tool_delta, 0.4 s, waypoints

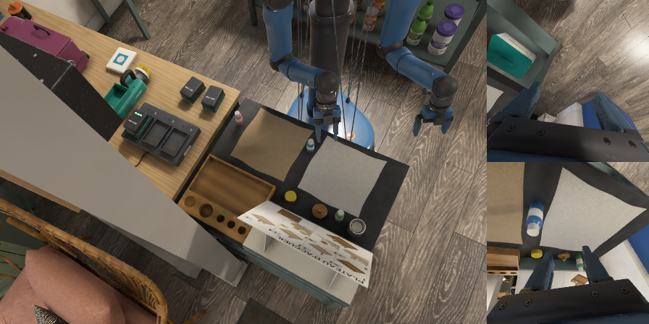R 134 1284 626, 1 83 -56, 100 0 1, 52. L 533 1362 666, 1 97 -26, 100 0 4, 94. Base. Camera 2278, -13 91 39, 99 14 0

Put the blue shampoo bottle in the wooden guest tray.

R560450479513472516500 L500500500
